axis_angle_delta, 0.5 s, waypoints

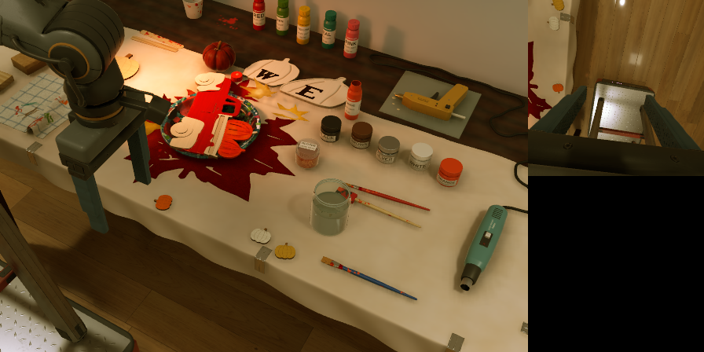R 514 142 275, -1 -1 -100, 5 -100 1, 96. Camera 976 -253 930, -33 60 -73, 87 49 0

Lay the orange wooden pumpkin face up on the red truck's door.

position: -4.4 8.0 -8.0; rotation: 0.02 0.07 1.00 3.5; gripper: 8.2
